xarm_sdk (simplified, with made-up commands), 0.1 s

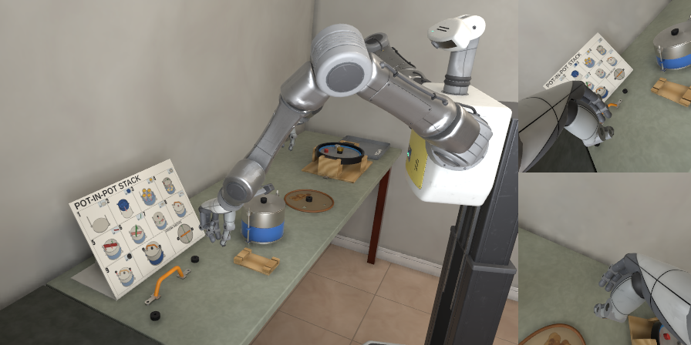R 528 -533 218, 1 0 -100, 77 -64 0, 34, tips 14 25 134, 25 76 136, 7 75 136, -11 44 71. L 645 256 221, 0 0 -100, -77 64 0, 16, tips 16 -34 134, 25 -66 135, 7 -67 135, -11 -43 71. Base. Camera 438 1218 822, 10 -92 -39, -99 -13 4
right.set_servo_cartesian([527.6, -532.6, 218.2, 179.8, -0.3, 50.5])
right.set_gripper_position(280)
right.move_thumb(14.4, 25.4, 134.4)
right.move_index(25.5, 75.9, 135.8)
right.move_middle(7.0, 75.4, 135.6)
right.move_ring(-11.0, 43.7, 71.2)
left.set_servo_cartesian([644.8, 256.3, 221.3, 180.0, 0.0, -130.1])
left.set_gripper_position(129)
left.move_thumb(15.9, -34.4, 133.9)
left.move_index(25.2, -66.2, 135.2)
left.move_middle(7.2, -66.5, 135.4)
left.move_ring(-10.9, -43.1, 71.4)
base.move(0.0, 0.0, 0.0)

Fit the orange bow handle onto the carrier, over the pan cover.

right.set_servo_cartesian([527.2, -531.4, 219.2, 179.8, -0.2, 50.5])
right.set_gripper_position(281)
right.move_thumb(14.3, 25.5, 134.4)
right.move_index(25.5, 76.1, 135.8)
right.move_middle(7.0, 75.6, 135.6)
right.move_ring(-11.0, 43.7, 71.3)
left.set_servo_cartesian([644.2, 257.5, 221.4, 180.0, 0.0, -130.0])
left.move_thumb(15.4, -34.6, 133.8)
left.move_ring(-10.9, -43.1, 71.5)
base.move(0.1, -43.3, 0.0)
